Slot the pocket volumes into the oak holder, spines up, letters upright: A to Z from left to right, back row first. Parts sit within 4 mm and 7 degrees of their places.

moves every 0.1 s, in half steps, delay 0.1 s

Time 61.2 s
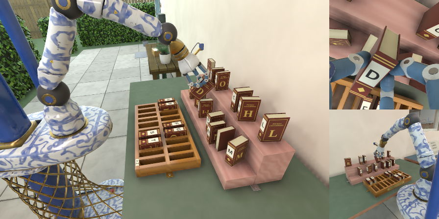C534 R533580419547588508505507400018t500473646i507510642m492509642e427498406

R422546522498494562500
R426556523497492561500
R433570522497488558500
R443584518497486555500
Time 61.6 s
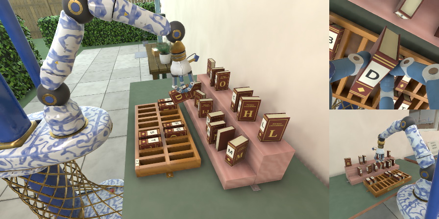C534 R515593424504600508508507401018t500473646i507510642m492509642e436504408

R459588512496490545500
R477584508496492531500
R487566504498496516500
R494544500500498506500
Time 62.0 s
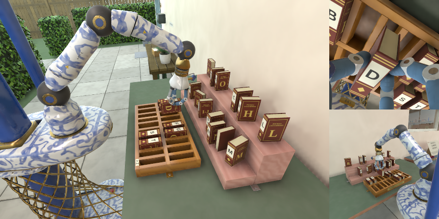C534 R508610426479598504513507401018t500473646i507510642m492509642e448515411

R499524499
hold
hold
hold
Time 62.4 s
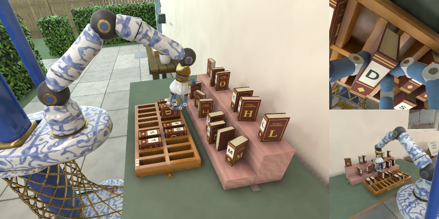C534 R508613426478598504513507401018t500473646i507510642m492509642e449516411

hold
R501508499496500501500
R501518499494500503500
R501522499
R500522497
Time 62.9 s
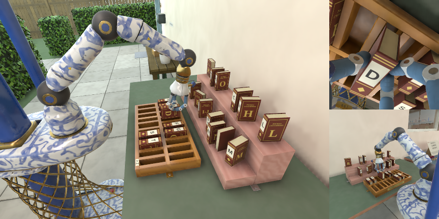C534 R508616426477597502513505401018t500473646i507510642m492509642e451518412

R499530499
R500538500t500522490i501489498m498489498
R500536500t500508497i500497499m500497499
R500526500t500499500i501500500m499500500
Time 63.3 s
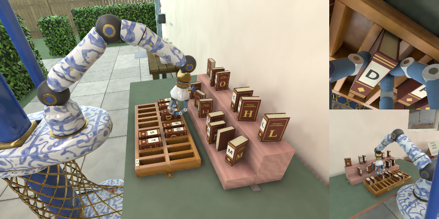C534 R508622426477597502513505401018t500473646i507510642m492510642e453521413

R500512500m499500500
hold
hold
Rt500499499i503501500m497501500
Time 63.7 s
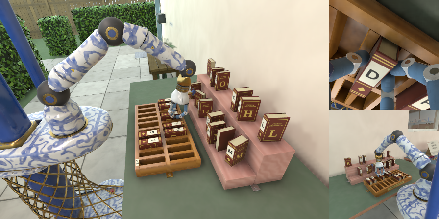C534 R508626426477597502513505401021t500471647i508511642m492511642e454522413

Rt500495499i513504502m487504502
Rt500494500i518506504m482506504
Rt500497500i514503503m487504503
Rt500501500i507501502m493501502
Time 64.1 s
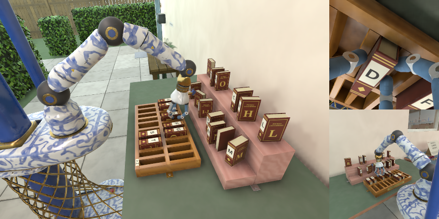C534 R508626426477597502513505401037t500467646i518514644m481514644e454522413

R500498497t500504500
R500496497t500498500i506503501m494503501
R500486500t500494501i508504501m492504501
R500472500499500499500t500494500
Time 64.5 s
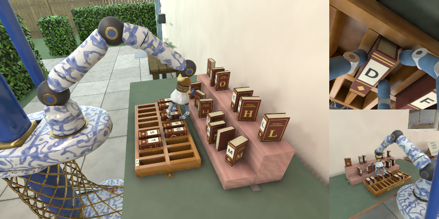C534 R508625425477597502513505401050t500466646i528516646m472516646e453522413

R506452494500502494500m496502500
R514434489502504487500i502501500
R529428478502510468500
R539432469503514448500
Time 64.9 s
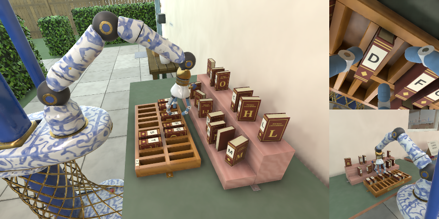C534 R511614424486599503511505401060t500462646i533519647m467519647e446513411

R545440463502514438500
R551448463502514435500
R553454463500512434500
R555458459498508433500
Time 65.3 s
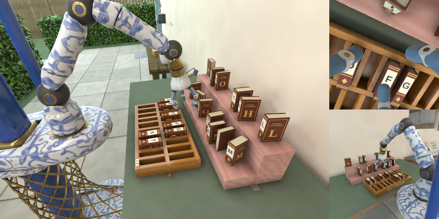C534 R523601416532595504502504400061t500462646i533519647m466519647e431500407

R556462461498504433500
R559466461498502433500
R559468461498498431500e509504466
R561470459498494431500e529518458
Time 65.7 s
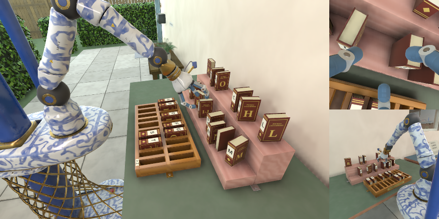C534 R535593408569572502500503400061t500462646i533519647m466519647e427498404

R560474462500490434500e552532456
R559480466502488435500
R553486472503488442500
R544492477504490455500
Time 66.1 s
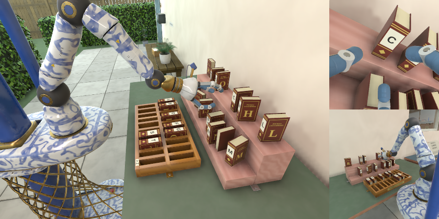C534 R550585399596525508508501400061t500462646i533519647m466519647e440507394

R536500485502494470500
R527506494500496486500
R514504498500498494500
hold
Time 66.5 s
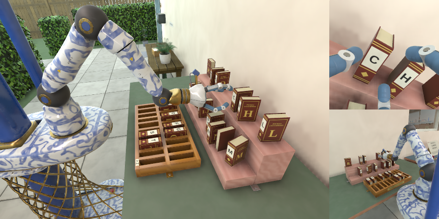C534 R557584397599507513513500401061t500462646i533519647m466519647e447513390

hold
R514508503
R530514505
R540522504
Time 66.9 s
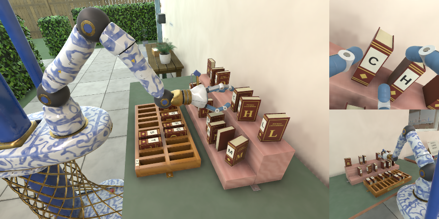C534 R559585397599507513513500401061t500462646i533519647m466519647e449516390

R541522503t500502500i498499500m503499500
R532516502t500508500i493496500m508496500
R521510502t500511500i490494500m511494500
R508504500t500501500i497498499m503498499
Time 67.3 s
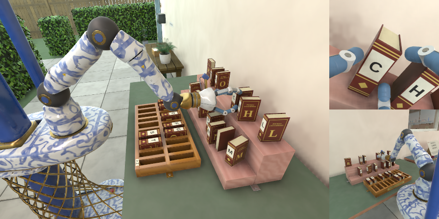C534 R567589398599507513513500401055t500465646i531518647m469518647e454521390

Rt500507497i490494496m510494496
R501500499t500516493i481488490m518488490
Rt500522491i477485488m523485488
Rt500522491i484486491m516486491
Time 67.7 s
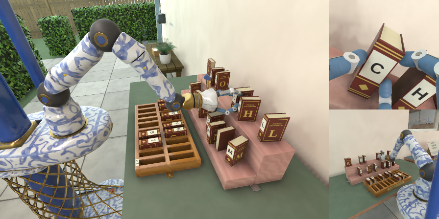C534 R568589398599507513513500401038t500469646i521515644m480514644e454522390

Rt500526489i490485494m510485493
R497498500t500524491i487486492m513486492
R493490501500502503500
R483480502500502508500
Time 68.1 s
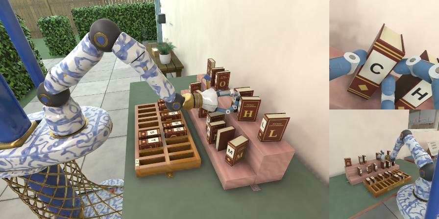C534 R568589397599507513513500401028t500469646i511514641m490514641e454521391

R467468509499504520500i492486493m508486493
R454458516498508532500
R437458532497510547500t500522492i494487494m506487494
R424466545498512557500
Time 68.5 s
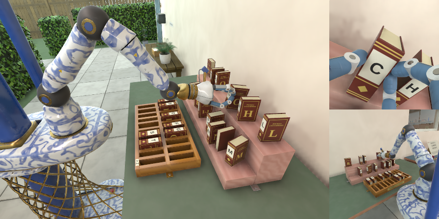C534 R562583399597521509509501400026t500469646i508514641m492514641e445511393

R416476554498510559500t500521492i495488495m505488495
R412484561500506561500m504488495
R412494564503504561500t500520493i496489496m504488496
R413502566503502561500e462488544
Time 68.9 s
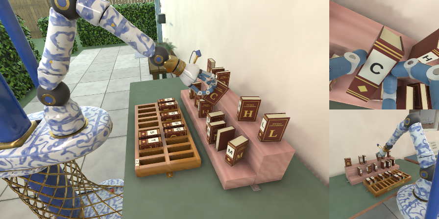C534 R543580410580560502501502400026t500469646i508514641m492514641e425497406

R416514563503498561500e485498522
R419524557501494559500
R423538562501490559500t500519493i497489496m503489496
R428550560498488559500i498490497m502489496
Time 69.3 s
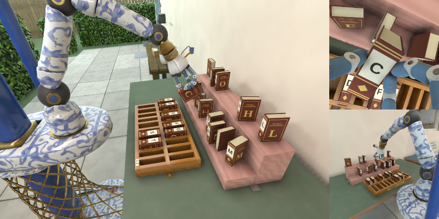C534 R523583424546589504502504400026t500469646i508514641m492514641e420496413

R438566553498486557500m502490497
R446578545499486554500t500518493
R464582532499488542500
R483578517498492527500
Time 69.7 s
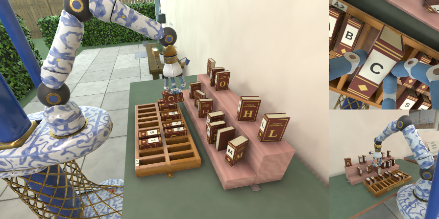C534 R508598435505600505510504401026t500469646i509514641m492514641e431503418

R491558505500496514500
R496536501
R499516501
R500504500
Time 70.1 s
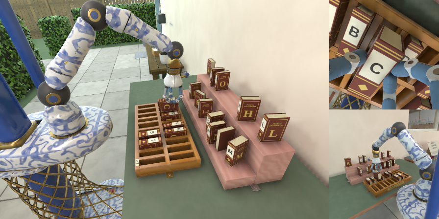C534 R505611437492600504513505401026t500469646i509514641m492514641e440510421

hold
hold
R500508500504500499500
R499518499507500496500
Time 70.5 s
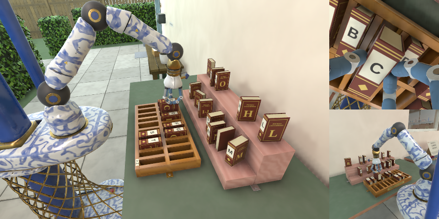C534 R505612438492600505513506401026t500469646i509514641m492514641e440510421

R500520497
R499520499
R500528500
R500536500t500514495i498492498m502492497
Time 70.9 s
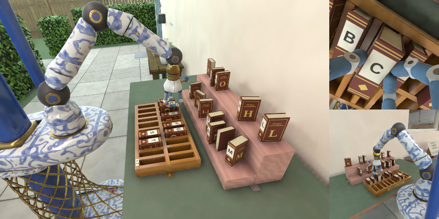C534 R505617437493600507513508401026t500469646i509514641m492514641e441510420

R500534500t500505498i500497499m501497499
R499528499t500499500i501500500m499500500
R499514499t500499500i501501500m499501500
Rt500499500i502501500m498501500
